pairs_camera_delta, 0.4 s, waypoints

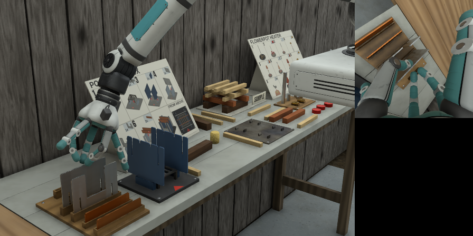R -233 102 1132, -34 93 -11, -75 -20 63, 18, tips 0 -17 147, 113 -37 129, 10 14 147, -10 14 147, -113 -37 129. Base. Camera 596, -1 -95 -32

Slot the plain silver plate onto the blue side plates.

position x=-1 y=+19 z=+6 rotation rx=+0.0 ry=-0.6 rz=+0.3 grip=-14 thumb thumb_x=+0 thumb_y=+8 thumb_z=+0 index index_x=+0 index_y=-1 index_z=+0 middle middle_x=-4 middle_y=-6 middle_z=+0 ring ring_x=+4 ring_y=-6 ring_z=+0 little little_x=+0 little_y=+0 little_z=+0 | base forward=+0 left=+0 turn_left=+0.0
